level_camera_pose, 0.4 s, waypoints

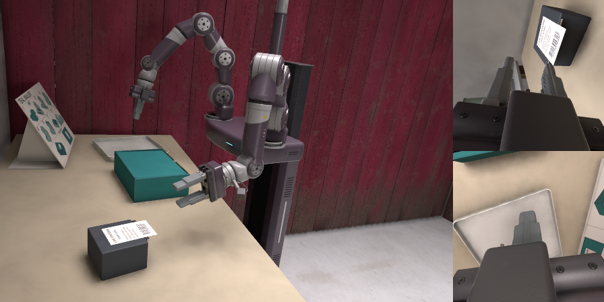R -340 351 1446, -17 96 -25, -84 -27 -46, 0. L -74 394 830, -80 26 -54, 22 97 14, 41. Base. Camera 551, 3 30 95, 99 -11 0
R415588611483596475416473454000 L481599457420526446522597514041 B500500500

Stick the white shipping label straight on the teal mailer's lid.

R415588611483596476415473454000 L470616452420526446522597514041
